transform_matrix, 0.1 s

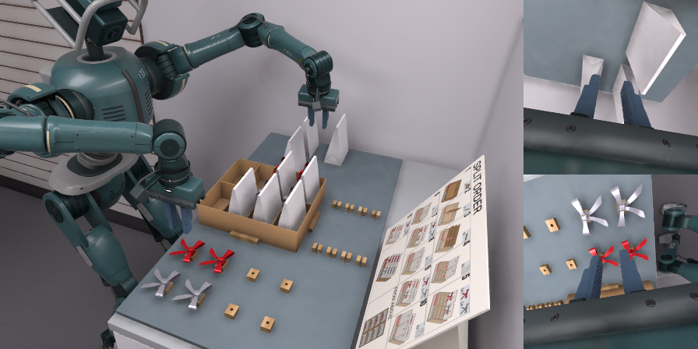R 481 -234 189, 1 0 -100, -99 -12 -1, 24. L 544 349 199, -3 27 -96, -99 -13 0, 30. Base. Camera 971 -744 778, -41 72 -55, 86 50 1
right matrix: 0.117 -0.993 0.009 0.481 -0.993 -0.117 0.002 -0.234 -0.001 -0.010 -1.000 0.189; gripper: 0.024
left matrix: 0.125 -0.992 -0.034 0.544 -0.954 -0.130 0.269 0.349 -0.271 -0.001 -0.963 0.199; gripper: 0.030
base: 0.000 0.000 0.000

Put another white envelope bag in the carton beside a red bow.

right matrix: 0.117 -0.993 0.009 0.481 -0.993 -0.117 0.002 -0.234 -0.001 -0.009 -1.000 0.189
left matrix: 0.125 -0.992 -0.037 0.556 -0.938 -0.130 0.321 0.407 -0.323 -0.006 -0.946 0.201
